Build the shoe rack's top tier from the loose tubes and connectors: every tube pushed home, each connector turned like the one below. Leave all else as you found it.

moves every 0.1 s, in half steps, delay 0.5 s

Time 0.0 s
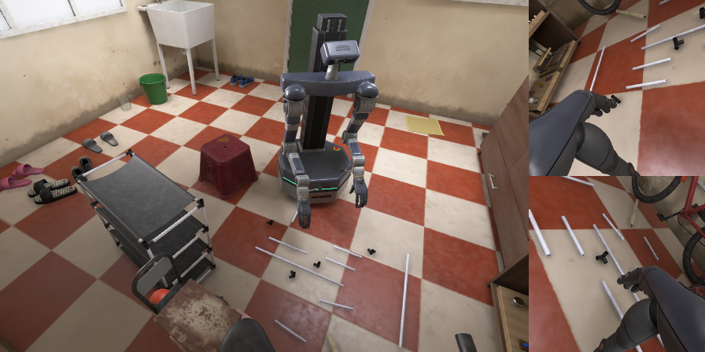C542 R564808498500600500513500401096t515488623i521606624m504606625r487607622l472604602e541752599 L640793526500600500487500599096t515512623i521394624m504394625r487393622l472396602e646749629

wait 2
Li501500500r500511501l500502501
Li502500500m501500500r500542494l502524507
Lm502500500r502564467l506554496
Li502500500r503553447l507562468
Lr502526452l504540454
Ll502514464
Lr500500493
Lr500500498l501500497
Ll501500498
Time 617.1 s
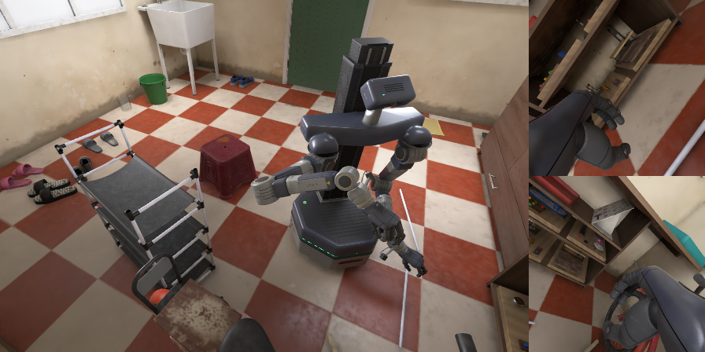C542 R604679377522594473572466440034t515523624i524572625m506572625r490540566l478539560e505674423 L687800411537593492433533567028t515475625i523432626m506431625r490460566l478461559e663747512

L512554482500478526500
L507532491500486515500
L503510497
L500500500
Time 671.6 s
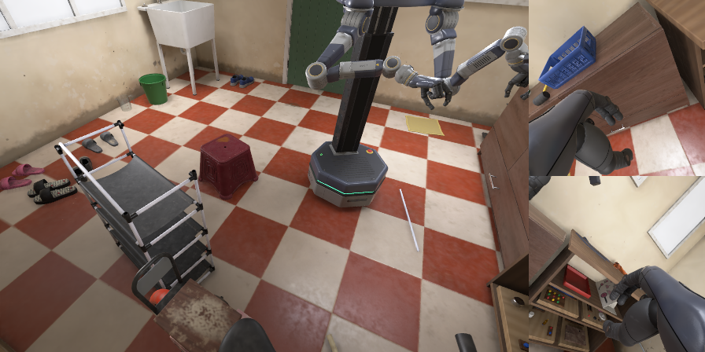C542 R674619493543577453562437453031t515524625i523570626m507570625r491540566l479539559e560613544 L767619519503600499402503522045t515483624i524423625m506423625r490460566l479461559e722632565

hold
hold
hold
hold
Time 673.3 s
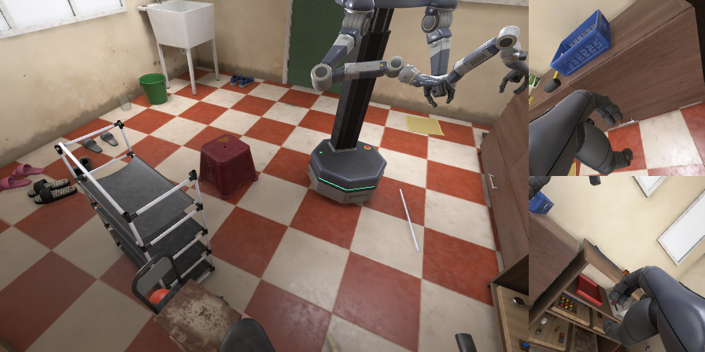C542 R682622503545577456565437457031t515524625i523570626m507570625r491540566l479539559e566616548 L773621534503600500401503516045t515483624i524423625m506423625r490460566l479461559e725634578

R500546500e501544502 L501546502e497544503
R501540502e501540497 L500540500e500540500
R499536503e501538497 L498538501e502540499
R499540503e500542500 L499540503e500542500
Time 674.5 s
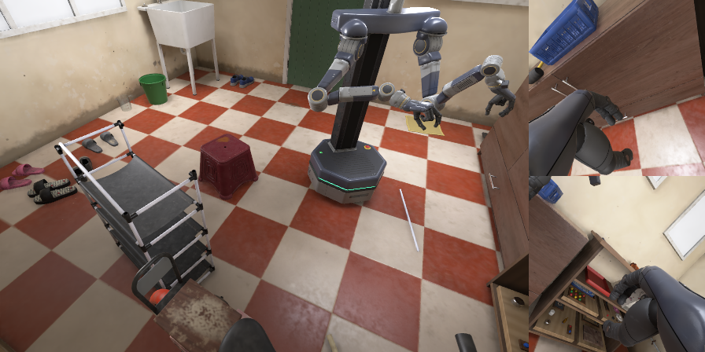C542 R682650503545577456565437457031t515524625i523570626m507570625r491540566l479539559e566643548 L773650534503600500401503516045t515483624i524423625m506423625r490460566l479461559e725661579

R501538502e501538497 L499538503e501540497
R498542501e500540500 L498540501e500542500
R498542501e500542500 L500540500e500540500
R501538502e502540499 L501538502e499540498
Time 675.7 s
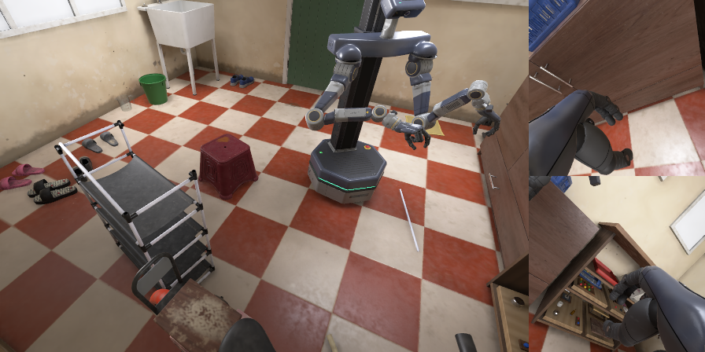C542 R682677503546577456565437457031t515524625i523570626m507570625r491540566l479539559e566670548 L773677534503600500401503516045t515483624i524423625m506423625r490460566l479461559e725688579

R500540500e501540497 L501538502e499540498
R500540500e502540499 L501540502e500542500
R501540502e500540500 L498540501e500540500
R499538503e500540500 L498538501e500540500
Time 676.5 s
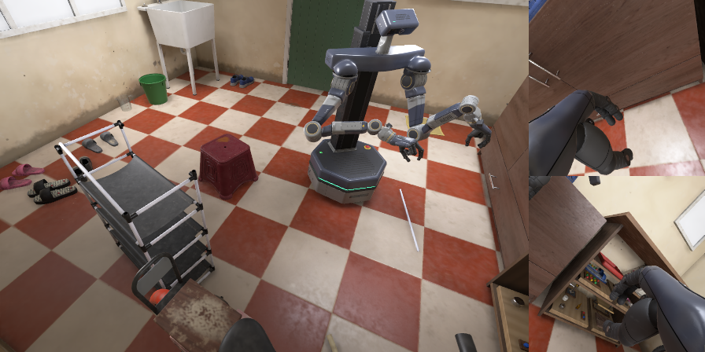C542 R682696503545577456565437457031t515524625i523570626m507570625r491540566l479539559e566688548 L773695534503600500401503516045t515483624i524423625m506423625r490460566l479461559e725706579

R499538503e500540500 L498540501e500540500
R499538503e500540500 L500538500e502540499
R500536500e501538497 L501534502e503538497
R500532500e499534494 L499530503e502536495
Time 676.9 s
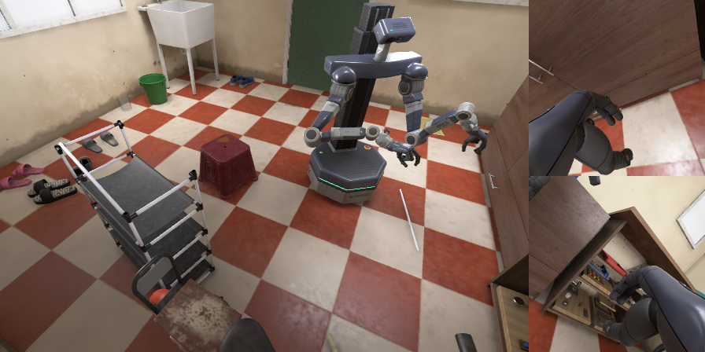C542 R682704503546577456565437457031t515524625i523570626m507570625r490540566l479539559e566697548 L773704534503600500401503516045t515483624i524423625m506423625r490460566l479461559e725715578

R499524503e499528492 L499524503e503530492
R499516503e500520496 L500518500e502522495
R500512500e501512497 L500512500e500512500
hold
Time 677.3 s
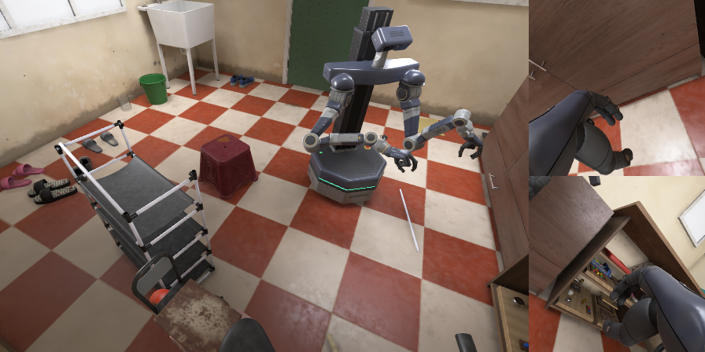C542 R682713503546577456565437457031t515524625i523570626m507570625r491540566l479539559e566706548 L773713534503600500401503516045t515483624i524423625m506423625r490460566l479461559e725724579

hold
hold
hold
R499502503 L501502502
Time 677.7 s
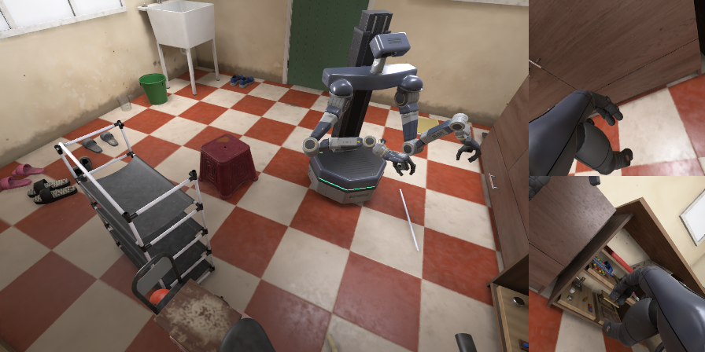C542 R682718503546577456565437457031t515524625i523570626m507570625r491540566l479539559e566713547 L773718534503600500401503516045t515483624i524423625m506423625r490460566l479461559e726731577

R499512503e500514500 L501512502e500514500
R500522500e502524499 L498522501e500524500
R500522500e501524497 L498522501e499524498
R501510502e499512498 L500510500e499512498
hold
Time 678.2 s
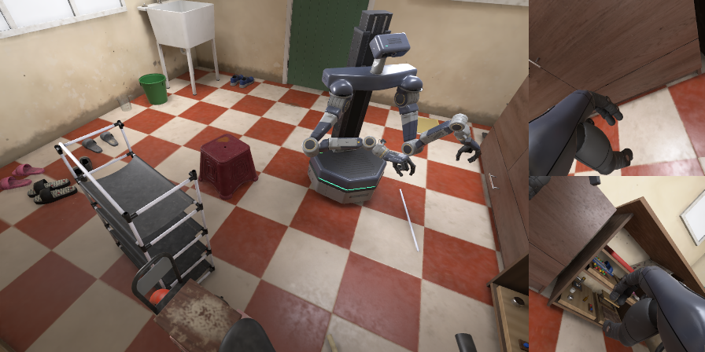C542 R682719503545577456565437457031t515524625i523570626m507570625r491540566l479539559e566713547 L773718534503600500401503516045t515483624i524423625m506423625r490460566l479461559e726731577

hold
hold
R496490495492500491500 L488544503t500497500i500503500m500503500
R495480489486500482500 L476586506t500495500i500505500m500505500
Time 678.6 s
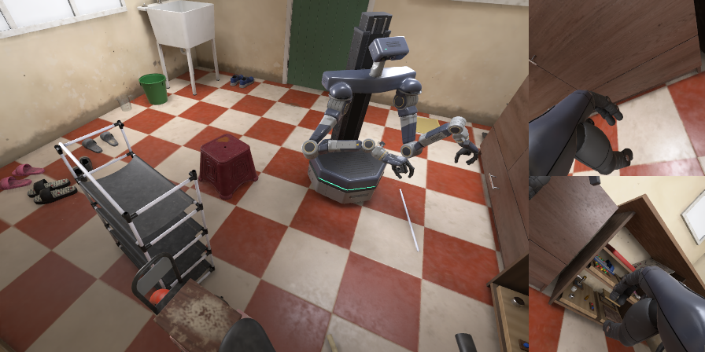C542 R682723503545577456565437457031t515524625i523570626m507570625r491540566l479539559e566717547 L773723534503600500401503516045t515483624i524423625m506423625r490460566l479461559e726735577

R494476487482500479500 L472602505i500505500
R494474485482500477500 L474600505t500496500i500505500m500505500
R496476485482500477500 L474600505t500497500i500504500m500504500
R496476486482500477500 L472600505t500497500
R496476486482500477500 L472600505t500493499i500504499m500503499r500500499
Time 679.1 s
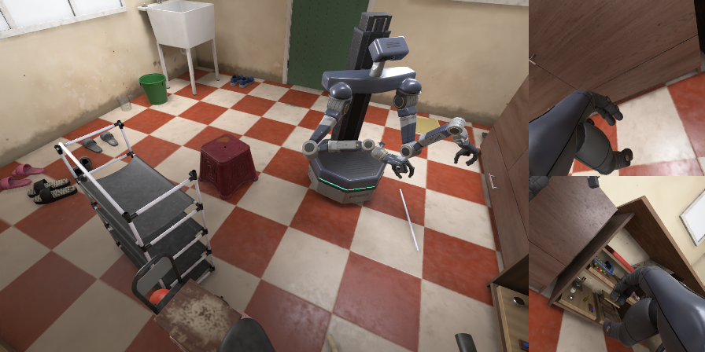C542 R682722502548575454563434458031t515524625i523570626m507570625r491540566l479539559e566719549 L772726534503600500401503516044t515482624i524424625m506424625r490460566l479461559e724737580

R496474486482500477500 L474600505t499498500i500501500m500501500r500501500
R496476486482500479500 L474600505t500495499i500503499m500503499r500500499
R496476486482500479500 L474600505t500502501i500499501m500499501r500500501
R498476486482500477500 L474600505
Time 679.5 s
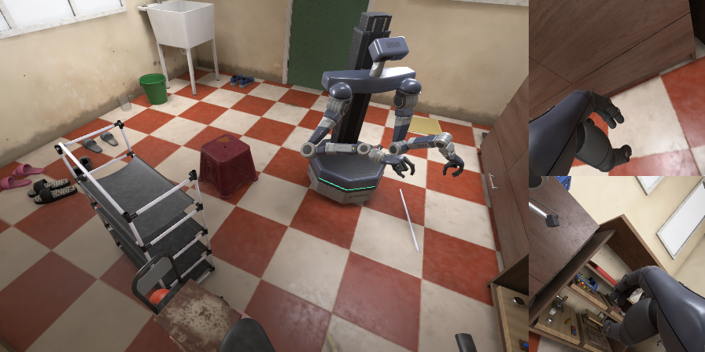C542 R682716499559559445551420468031t515524625i523570626m507570625r491540566l479539559e568729560 L767748535503600500401503516032t516477624i524430625m506430625r490460566l479461559e715746597

R498476486482500477500 L474600505
R496476486482500477500 L474598505t500501500
R496476486482500477500 L475598507
R496478486482500479500 L473598507
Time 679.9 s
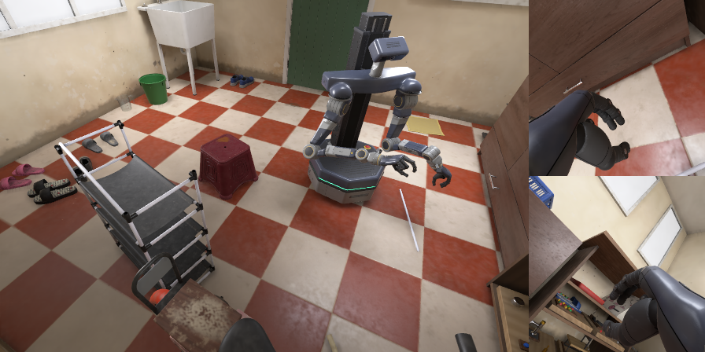C542 R681710495567541438537409479031t515524625i523570626m507570625r491540566l479539559e575738570 L761771536503600500401503516026t515473624i524433625m506432625r490460566l479461559e709748610

R498478486482500479500 L474598505
R497476484482500477500 L474598505
R498478486484500478500 L476592504498500501500
R497484493490500487500 L484556503
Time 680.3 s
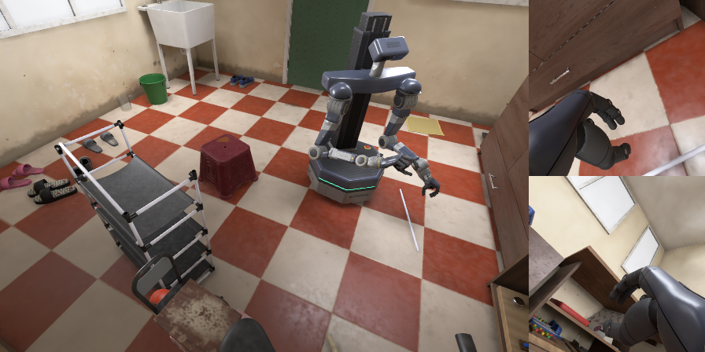C542 R681704492572523435523403491031t515524625i523570626m507570625r491540566l479539559e586744577 L756790536503600500401503516028t515475625i524432626m506431625r490460566l479461559e707748617

hold
L500498500
hold
hold
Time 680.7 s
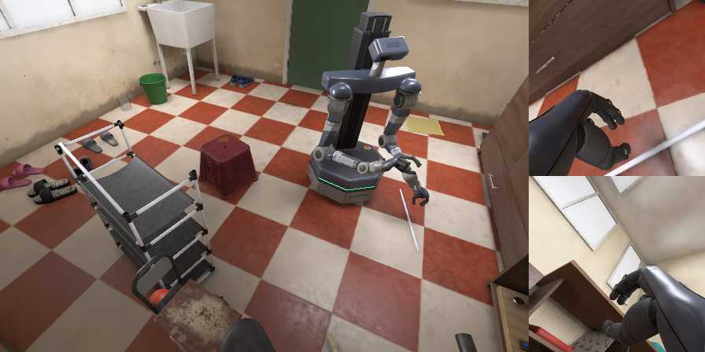C542 R681698488574500433504400505031t515524625i523570626m507570625r491540566l479539559e593745575 L749815538503600500401503516028t515475624i524432626m506431625r490460566l479461559e707748618

hold
R500500500
L502500499
R500500500
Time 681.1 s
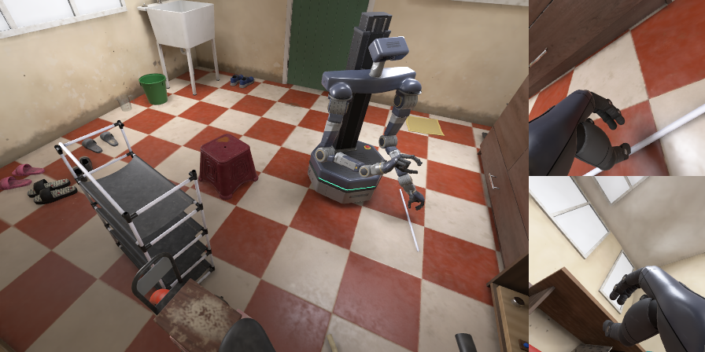C542 R680696487574492433499400510031t515524625i523570626m507570625r491540566l479539559e595745574 L747822538503600499401503516028t515475624i524432626m506431625r490460566l479461559e707748617

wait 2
L501540497
L502578495
L502580495
L501562497
L502548499
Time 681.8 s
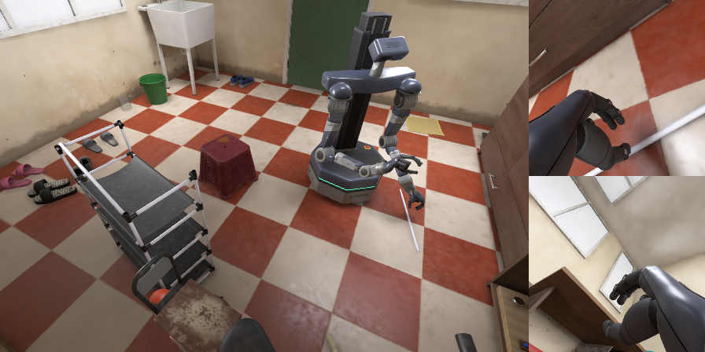C542 R680696487574493433499400510031t515524625i523570626m507570625r491540566l479539559e595745573 L747822538503600499401503516028t515475624i524432626m506431625r490460566l479461559e708748617

L502538499
L502526499
L500516500
hold
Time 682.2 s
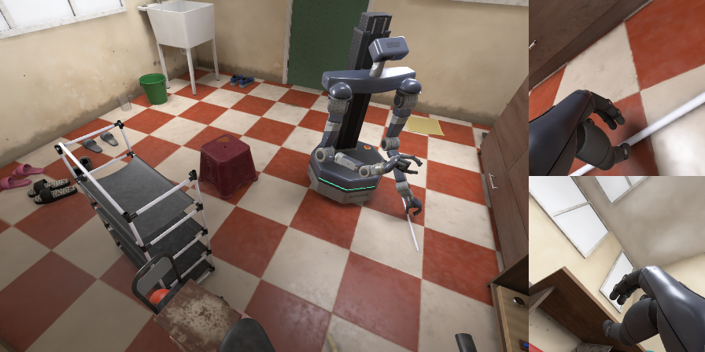C542 R680696487574493433499400510031t515524625i523570626m507570625r491540566l479539559e595745573 L748837537503600500401503516028t515475624i524432626m506431625r490460566l479461559e709748611

hold
hold
Lt501495500i500507500m500505500
hold
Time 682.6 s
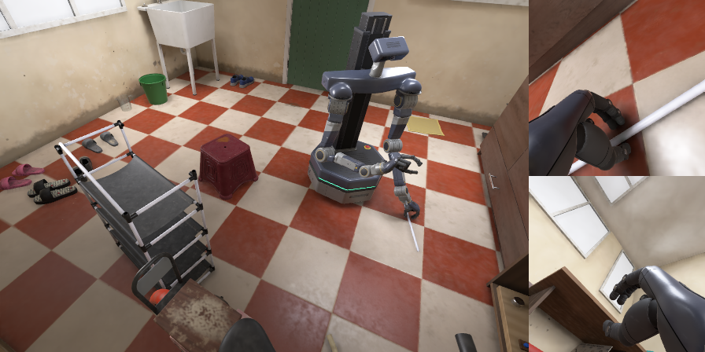C542 R680696487574493433499400510031t515524625i523570626m507570625r491540566l479539559e595745573 L748845537503600499401503516028t515475624i524432626m506431625r490460566l479461559e710747604

Li500507500m500506500
L501500502t501494500i500507500m500506500
Lt501494500i500507500m500506500
Lt501494500i500507500m500506500
Lt501493499i500507499m500506499
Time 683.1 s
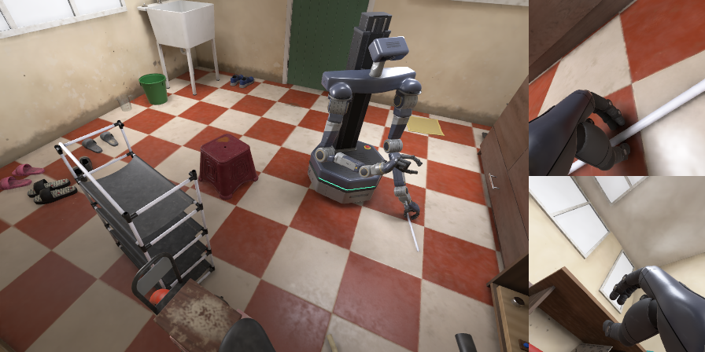C542 R680696487574493433499400510031t515524625i523570626m507570625r491540566l479539559e595745573 L748845536503600499401503516025t514474624i524435626m506433626r490460566l479461559e711747604

Lt501493499m500506499
L499500503t500498499i499502499m500505500
Lm500505500
Lt501493498i499505498m500501499r500500499
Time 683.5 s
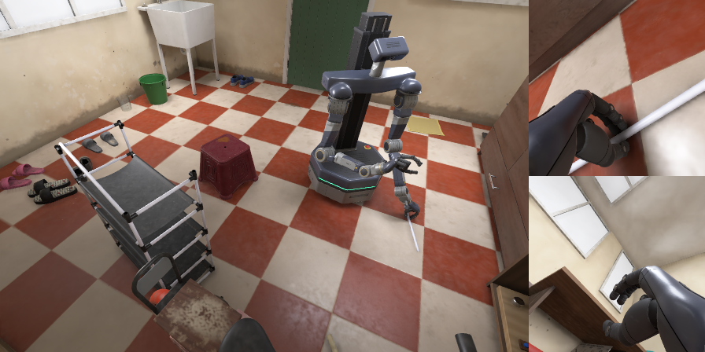C542 R680696487574493433499400510031t515524625i523570626m507570625r490540566l479539559e595745573 L748845536503600499401503516014t514471625i524443626m506441626r490460566l479461559e711747604

L501500502t501487497i499507498m500502498r500500497l500499498
Lt501485496m499502497l501500497
L501502502m499503498r500500497l501499497
Lt501488497m499504498r500500497l501499498
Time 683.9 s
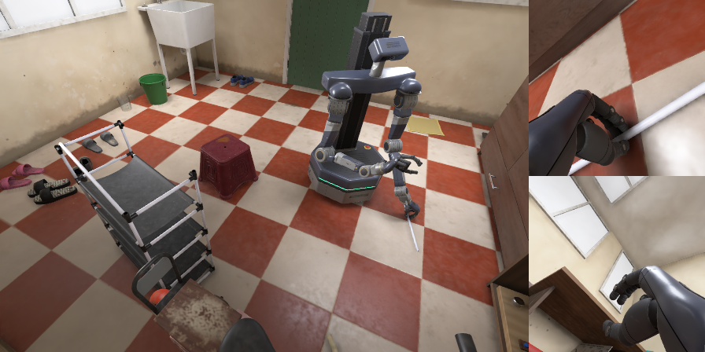C542 R680696487574493433499400510031t515524625i523570626m507570625r491540566l479539559e595745573 L748845536503600499401503516009t515470625i525446626m506446625r490460566l479461559e711747604

Li498507497r500500497l501499498
hold
Lr500500497l500500498
hold
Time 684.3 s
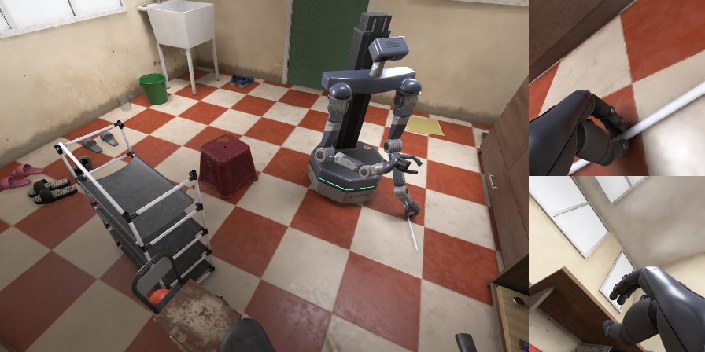C542 R680696487574493433499400510031t515524625i523570626m507570625r491540566l479539559e595745573 L748845537503600499401503516007t515468625i525446626m506446625r490460564l479461557e711747604

Lm500504498r500499497l500500498
hold
Lr500499498l500499498
hold
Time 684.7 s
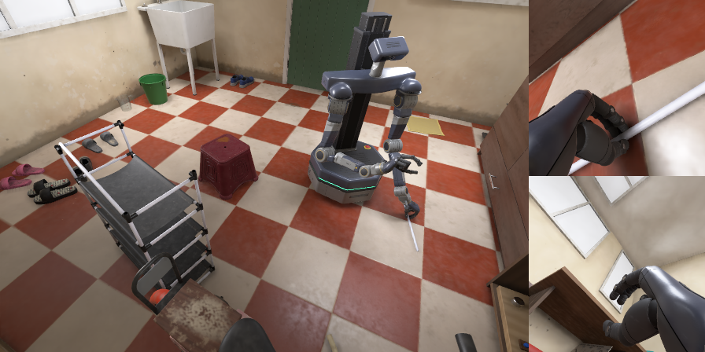C542 R680696487574493433499400510031t515524625i523570626m507570625r491540566l479539559e595745573 L748845537503600499401503516007t515468625i525446626m506446625r490460561l479460555e711747604

hold
R497502503 L501494502t500488497r499499499l500499499
R494504507499500498500 L499484503
R492504508 L500468500
R492504508 L499456498t502488497r500498499
R492504508 L498444496
R491506508 L497434493
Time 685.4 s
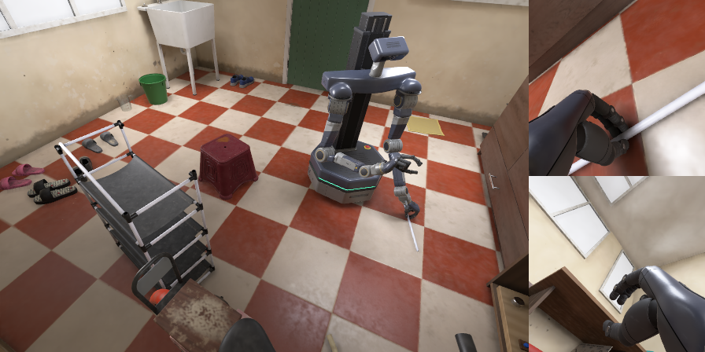C542 R680696487574493433499400510031t515524625i523570626m507570625r491540566l479539559e595745573 L748845537503600499401503516007t515468625i525446626m506446625r490459557l478459552e711747604

R491506508497500499500 L494424485499502498500
R492504508 L488416477498506496500
R492506506 L484410468498508494500
R492504508 L481408460495510493500
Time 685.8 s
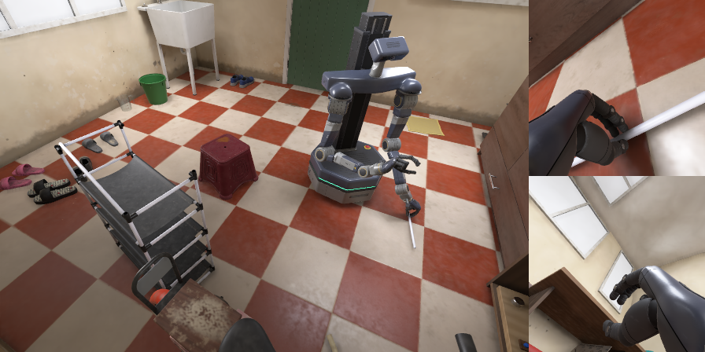C542 R679697488574492433498401510031t515524625i523570626m507570625r490540566l479539559e595745576 L748840537503600499401503516007t514468625i524447626m506445625r490458556l478458551e709748609

R492504508 L479406457495510493500
R492504508 L477406456495510493500
R492506508499500498500 L477406456494510492500
R492506508 L479406455494510492500
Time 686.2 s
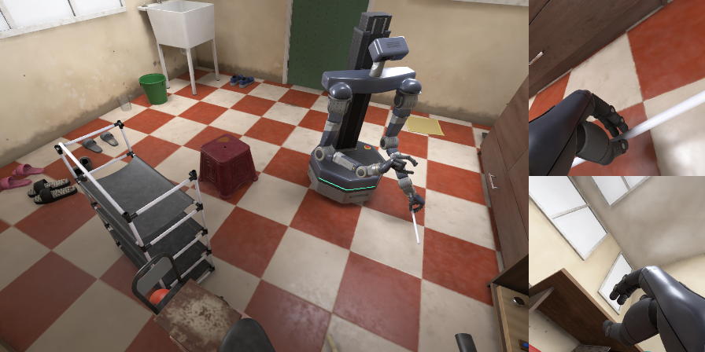C542 R677699489574491433498401511031t515524625i523570626m507570625r491540566l479539559e594746578 L747823534504600499402504518007t514468625i524447626m506445625r490457556l478458551e708748614

R492506508 L478404453495510493500
R492504506 L479404455495510493500
R492504506 L477406456495510493500
R492506508 L477406456497510493500
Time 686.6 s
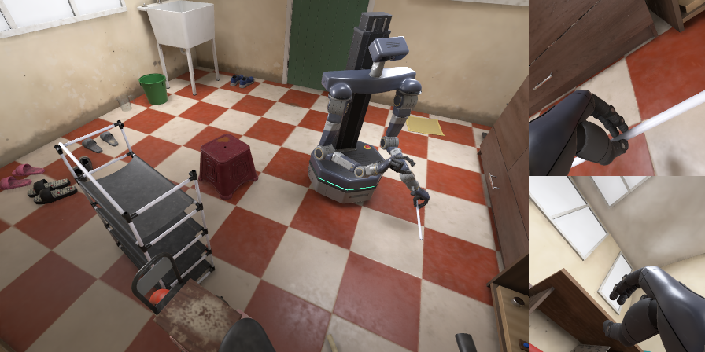C542 R676700491574491433498401511031t515524625i523570626m507570625r491540566l479539559e594746581 L743805526508600495403509524007t514468625i524447626m506445625r490457556l478458551e709748613

R492506508497500499500 L479404455497510493500
R492504508 L479404455495510493500
R492506508 L477406456494510492500
R492504508 L477406456494510492500
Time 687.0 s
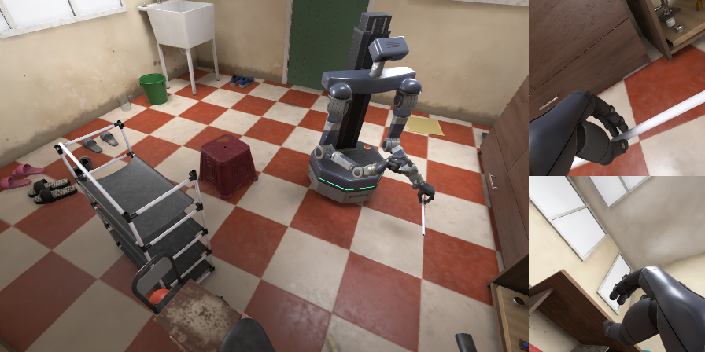C542 R674701492574490433497401511031t515524625i523570626m507570625r491540566l479539559e595747584 L738781514514598490407517531007t514468625i524447626m506445625r490457556l478458551e709748606

R492504508 L479404455495510493500
R492506508499500498500 L479404457495510493500
R492506508 L477406456495510493500
R490504507 L477406456495510493500
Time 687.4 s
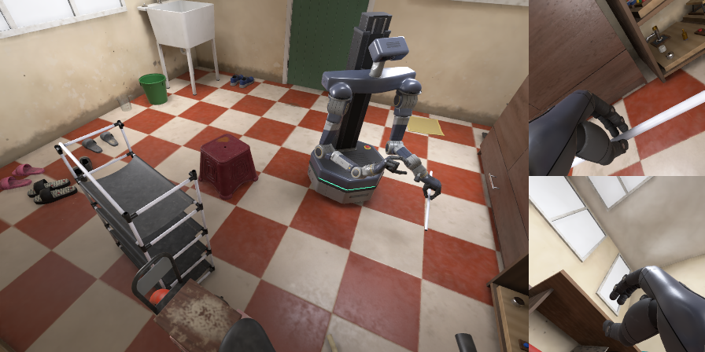C542 R672703493574489434496401512031t515524625i523570626m507570625r491540566l479539559e596747586 L733760504518597486410523538007t514468625i524447626m506445625r490457556l478458551e710745595

R491504508 L479404457495510493500
R492506508 L479404457494510492500
R492504508 L477404456494510492500
R492504508499500498500 L477406456495510493500t503488496i498506498m500505497
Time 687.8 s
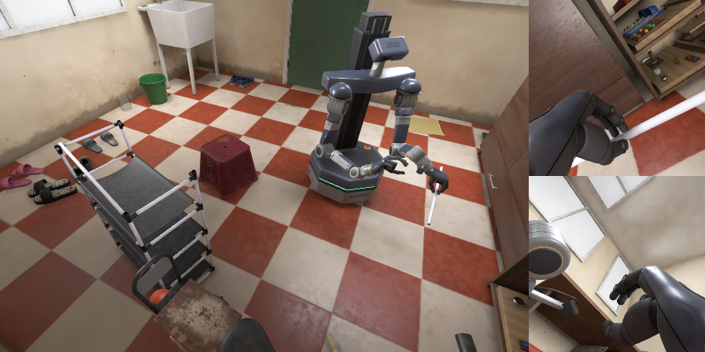C542 R671704495574489434496401512031t515524625i523570626m507570625r491540566l479539559e597748589 L728740494523595481415529543007t514468625i524447626m506445625r490457556l478458551e709740581

R492504508 L477406457493510494500
R492506506 L479404457492510492500
R492506508 L479404455494510492500
R493506509 L479404457495510493500e496428454
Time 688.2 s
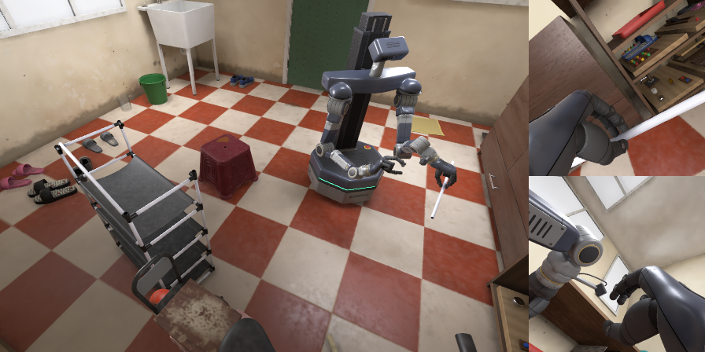C542 R669706496574488434495401513031t515524625i523570626m507570625r491540566l479539559e599748593 L724719484526593476420535549007t514468625i524447626m506445625r490457556l478458551e708731567

R492504508497500499500 L477404457495510493500
R492504508 L481412460495510493500
L485446476
L495480493497502499500
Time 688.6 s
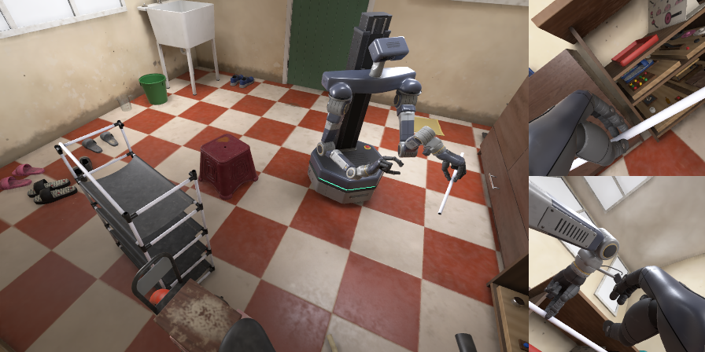C542 R667707497574487434495401513031t515524625i523570626m507570625r491540566l479539559e600748595 L719698473529591470426542553007t515468624i524446626m506446624r490457556l478458551e705718555

hold
hold
hold
hold
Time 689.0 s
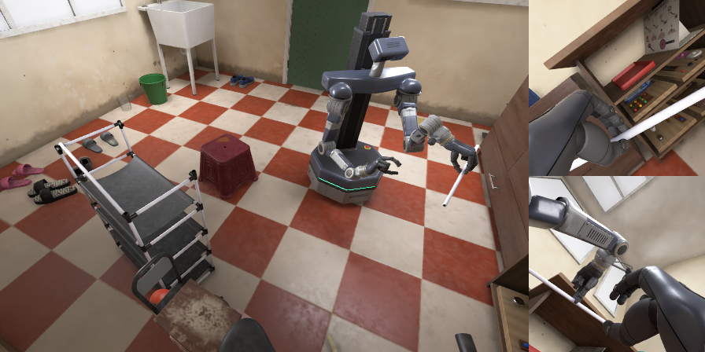C542 R665708499574486434494401514031t515524625i523570626m507570625r491540566l479539559e603748598 L715678464532588465432547557007t515468624i524446626m506446624r490457556l478458551e703702546

L501500502
hold
hold
hold
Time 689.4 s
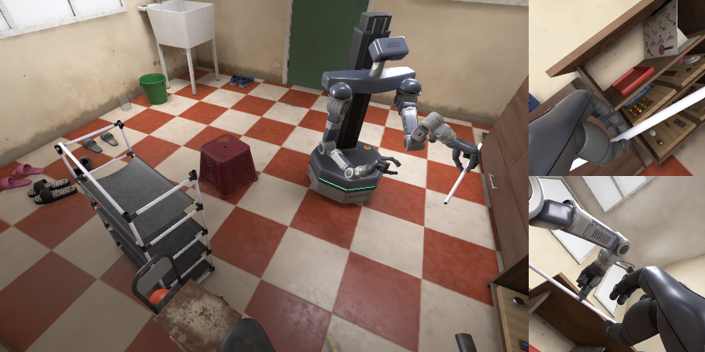C542 R665708499574486434494401514031t515524625i523570626m507570625r490540566l479539559e603748598 L714675462532588464433548557007t515468624i524446626m506446624r490457556l478458551e703700545

R498496501 L501496502
R498488501e499490498 L501488502e500490500
R501474502e499476498 L501474502e501478502
R501462502e499464498 L499462503e500464500
R501454502e497460497 L499452503e500456500
R501448502e497458497 L501448502e499452498
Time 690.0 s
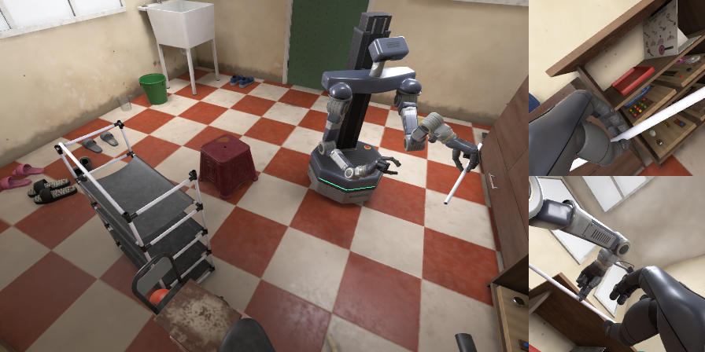C542 R665708499574486434494401514031t515524625i523570626m507570625r491540566l479539559e603748598 L714676462532588464433548557007t515468624i524446626m506446624r490457556l478458551e703700545

R498452501e499458498 L501452502e500456500
R501456502e499458498 L501454502e500458500
R501458502e499458498 L499456503t501488497m499504498e500458500
R499456503e499458498 L499458503e500460500
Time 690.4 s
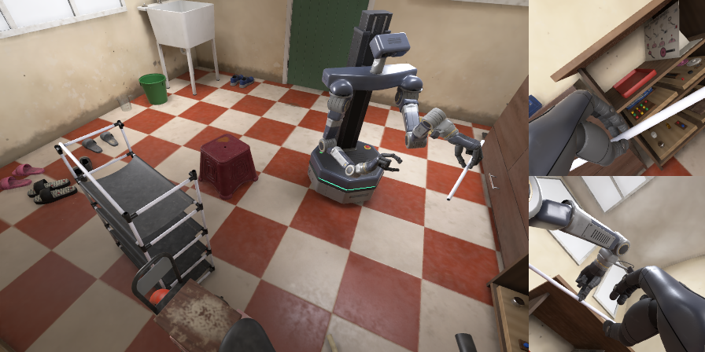C542 R665702499574486434494401514031t515524625i523570626m507570625r491540566l479539559e603744598 L714669463532588464433548557007t515468624i524446626m506446624r490457556l478458551e703695545

R499460503e499460498 L501462502e501462502
R501462502e499460498 L501460502e503462501
R501460502e499460498 L501458502e502460499
R501458502e499460498 L501458502e500460500
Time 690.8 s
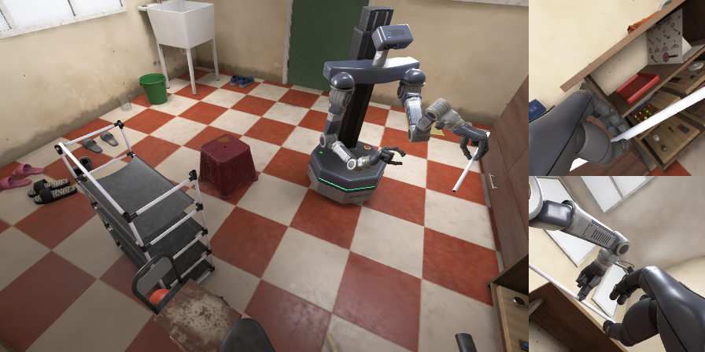C542 R665691499574487434494401514031t515524625i523570626m507570625r490540566l479539559e603734598 L714659463532588464433548557007t515468624i524446626m506446624r490457556l478458551e703685545

R498458501e498460496 L501458502e500460500
R501460502e497460497 L501460502e500460500
R498460501e499460498 L501460502e500462500
R499460503e499460498 L501460502e500462500
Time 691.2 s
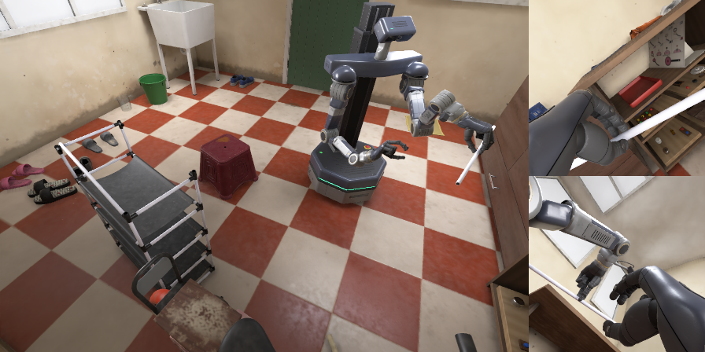C542 R665684499574486434494401514031t515524625i523570626m507570625r491540566l479539559e603725598 L714651463532588464433548557007t514468625i524447626m506446624r490457556l478458551e703676545

R502464504e499460498 L499464503e501464502
R498474501500500500500e500462500 L499474503e502472504
Re499478498 L501486502
hold
